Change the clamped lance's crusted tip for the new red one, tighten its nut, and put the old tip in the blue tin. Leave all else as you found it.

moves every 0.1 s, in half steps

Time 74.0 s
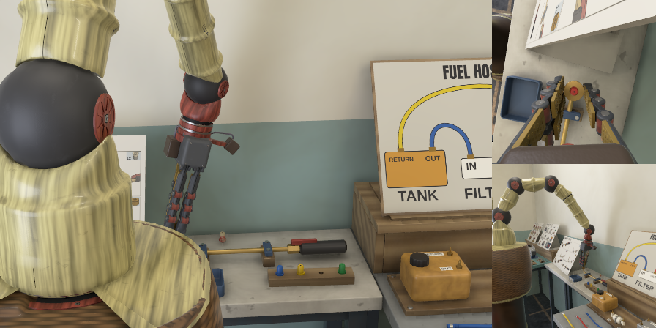C522 R461665590475597494477500597027e463516531

R501498492500608500500
R499498492498606500500
R499498492498606500500
R499498492498606500500
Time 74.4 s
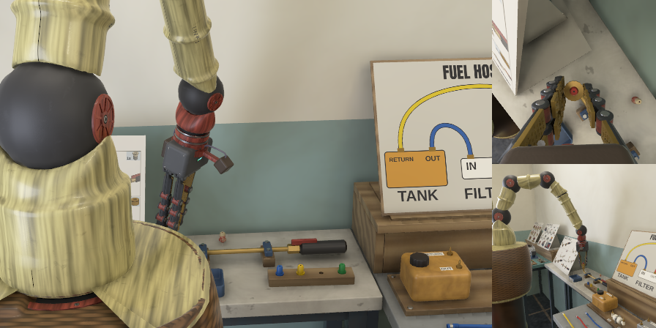C522 R461665589478596515555499583027e463510525

R497498492498604500500
R497498492498592500500
R499498494498572502500
R499498494498540502500
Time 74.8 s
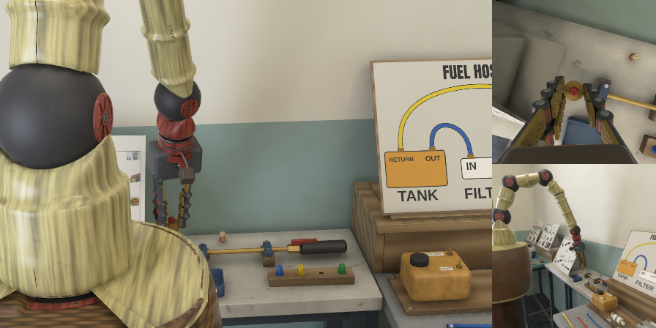C522 R461665589491596525593499536027e458506523

hold
hold
Re503492530
hold
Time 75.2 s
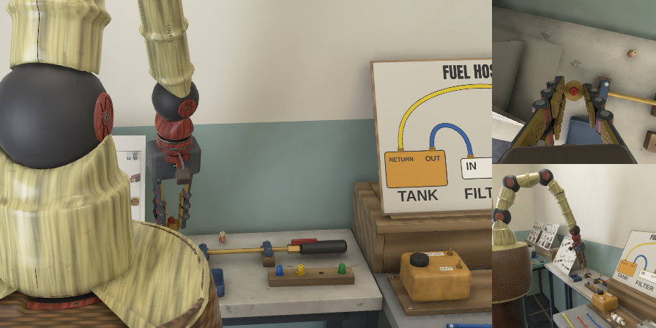C522 R461665589492597525594500534027e458505524

hold
R501498494500496500511
R501498494500488500500
R502498496498464500500
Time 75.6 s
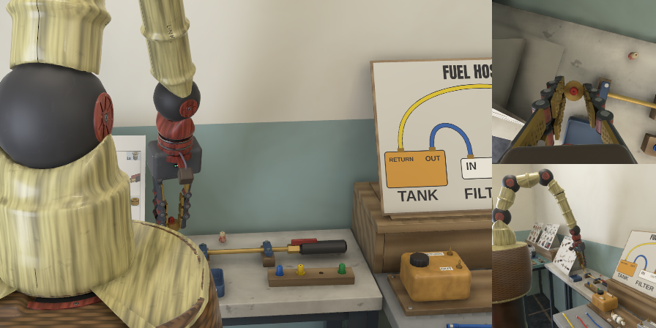C522 R461665589490597524591499541027e458505523

R504498496498438500500
R504498498500416500500
R502496502500400500500
R502496504500394500500
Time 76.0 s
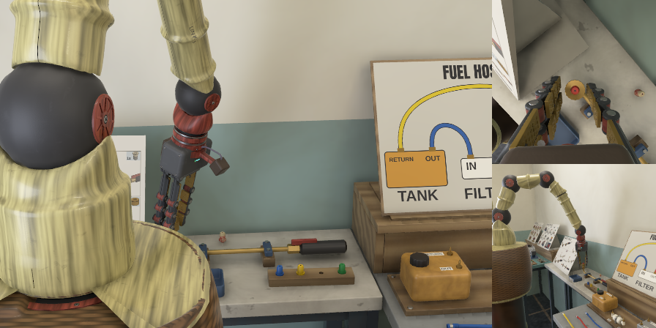C522 R461665589477597512547500589038e463509524

R503498506500392500500
R500498504500394500500
R498496502500394500500
R496496502502394500500
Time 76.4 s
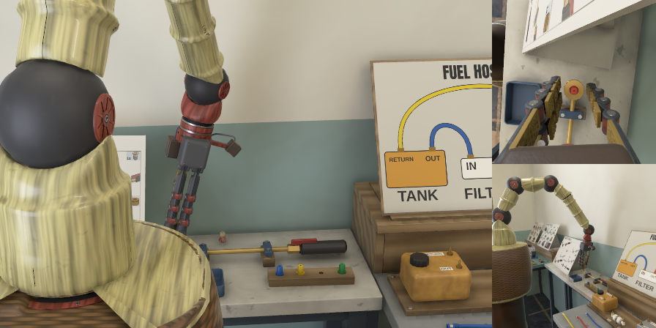C522 R462665590476597491467500594038e464516530

R494496501500398500462
R496496500500410500500
R496496500500430500500
R498498498500464500500
